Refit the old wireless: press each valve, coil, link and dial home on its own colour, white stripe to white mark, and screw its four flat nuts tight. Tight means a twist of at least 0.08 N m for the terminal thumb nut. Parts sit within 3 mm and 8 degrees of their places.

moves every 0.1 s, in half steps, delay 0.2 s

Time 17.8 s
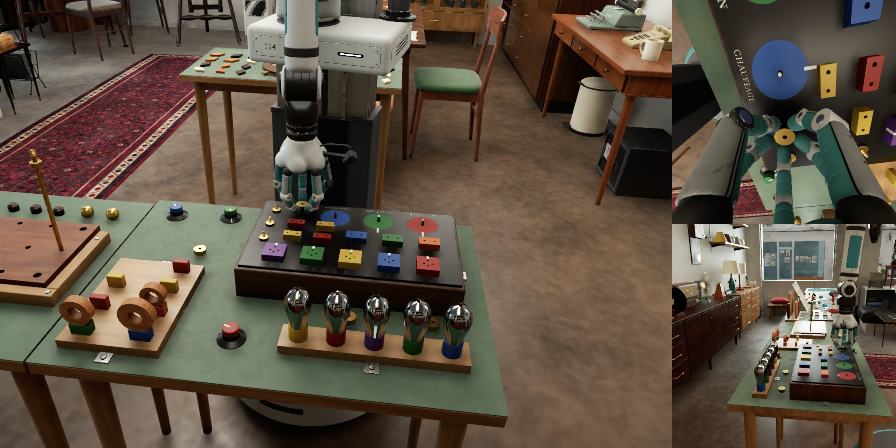C532 R491635486500600500415500448025t500480645i520493645m512517646r488516646l480493644e491472504

R499498503500394500500
R499498503500394500500
R499498503500392500500
R499498503500392500500m500498499
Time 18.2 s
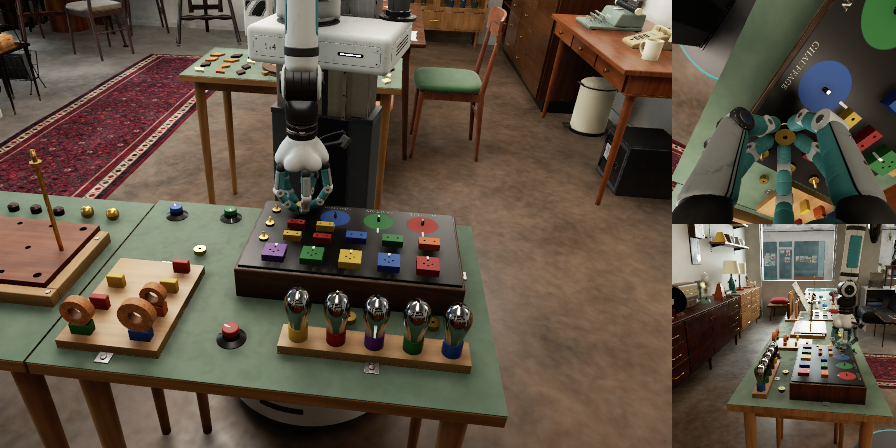C532 R491635486500600500478500402025t500480645i520493645m512517645r488516646l480493644e491472504

R499500503500394500500
R499500503500394500500
R499498503500392500500r501500499
R499498503500392500500
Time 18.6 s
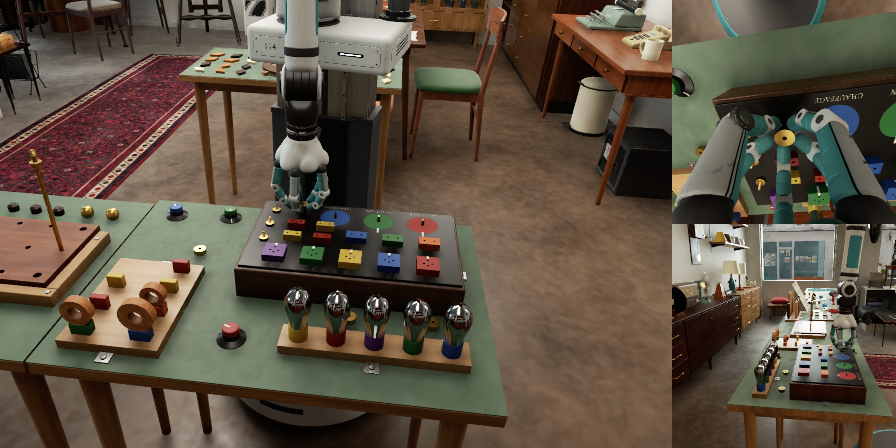C532 R491635486500600500555500416025t500480645i519493645m512516645r487517646l480493644e491472504

R499498503500392500500
R499498503500394500500m499500500
R499498503500394500500
R499498503500392500500
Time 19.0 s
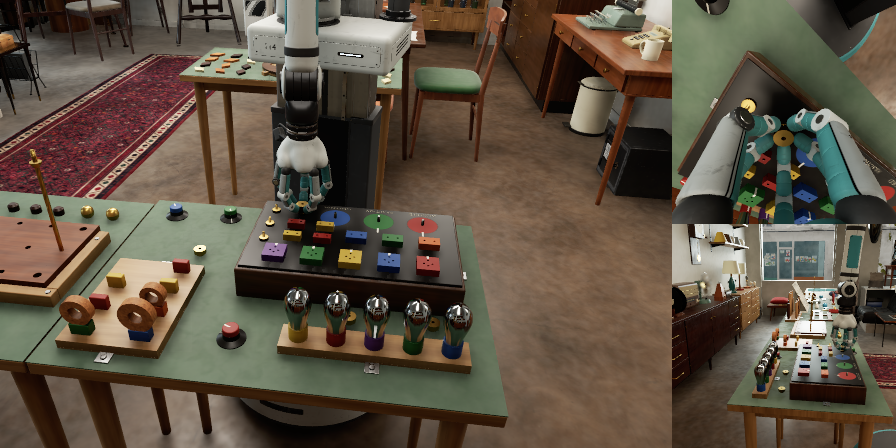C532 R491635486500600500598500482025t500480645i519493645m512516645r488517645l480493644e491472504

R498498501500392500500r501499499
R498498501500400500500l501500500
R499498503500438500500r500499500
R499500503500478500500
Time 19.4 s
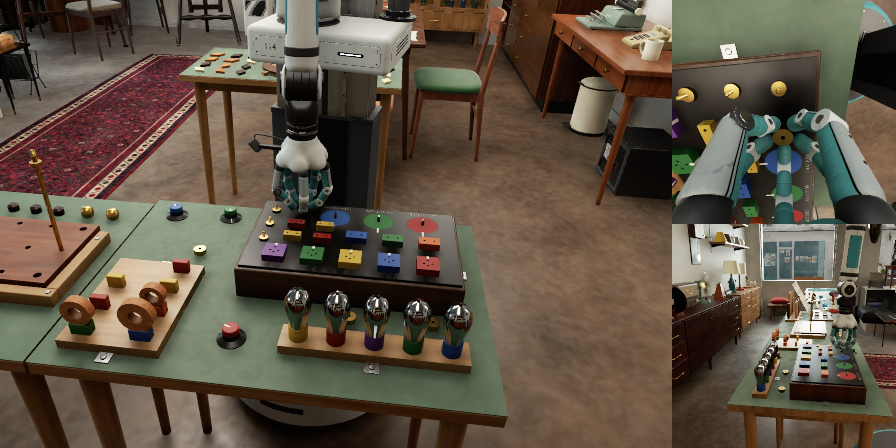C532 R491635486500600500582500557024t500480645i519493645m512516645r488516645l480493645e491472504

hold
hold
R499498503500504500500t500498502i502500502m501502502r499501502l498500502
R499498503500512500500t500501502i498501502m499499502r501498502l501501502
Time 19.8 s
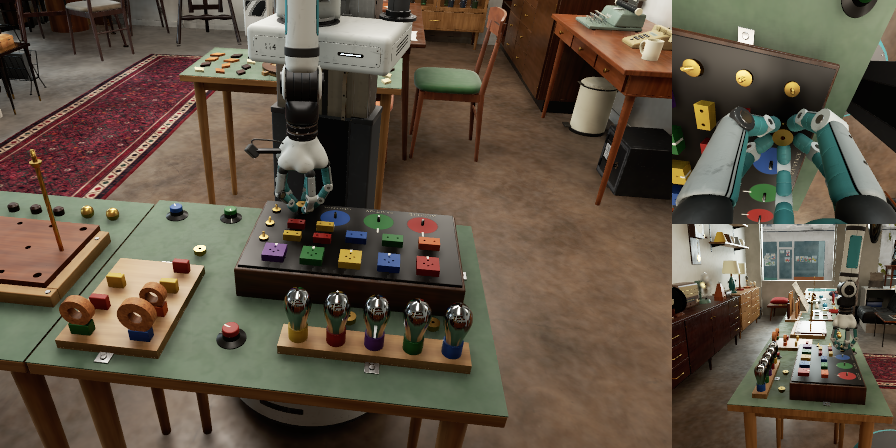C532 R491635486500600500576500564024t500479645i519493645m512516645r488516645l480493645e491472504

R499498503499528498500t500505501i495502501m497496501r502498501l505502501
R499498503499546498500t500505500i495502500m497496500r503496500l509503500
R497498503500570500500t500499500i494502500m497495500r504495500l501500500
R497498503500592500500t500503498i495502497m497496497r503495497l505501497
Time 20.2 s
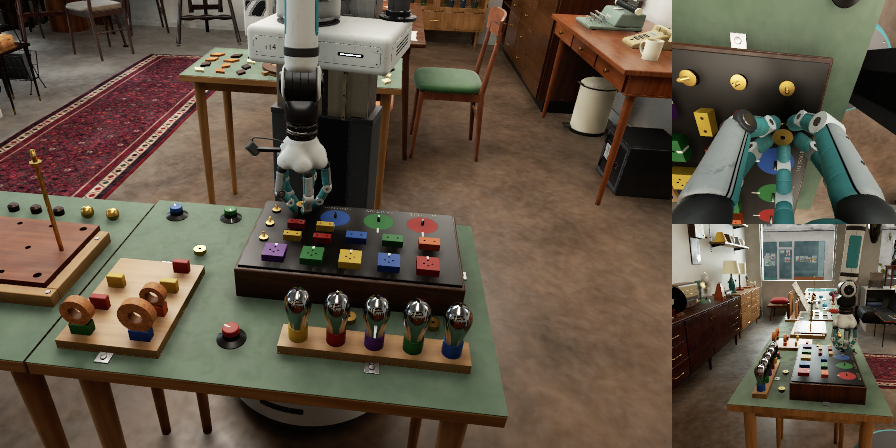C532 R491635486500600500588500548022t500481647i517494647m511515647r489516647l481494647e491472504

R499500503500602500500t500510495i487504492m492488492r509487491l514503492
R498500501500604500500t500516491i479507485m487482485r514481484l523506486
R496498502500604500500t500517490i477508484m486481484r515479483l525507484
R497498503500604500500t500516491r514479484l524507485
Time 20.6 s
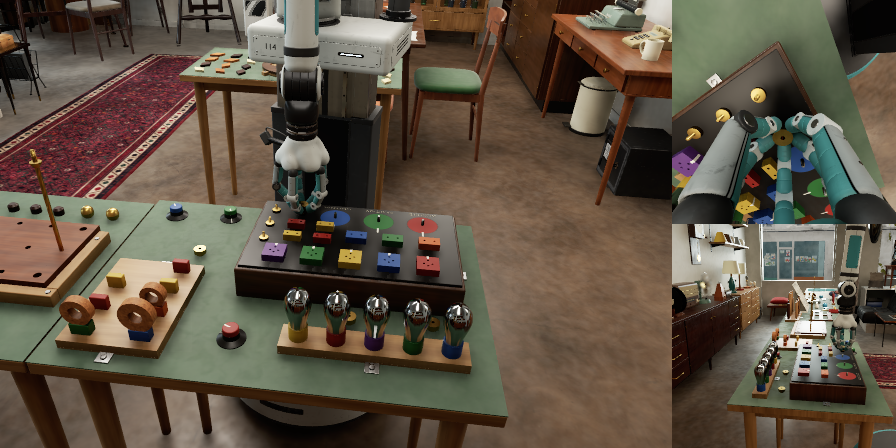C532 R491635486500600500597500477019t500482646i516495646m510513646r490515647l482495647e491472504

R497498503500604500500m485481485
R497498503500604500500i478508485r512478485l523506486
R497498503500604500500m485482486
R497498503500604500500
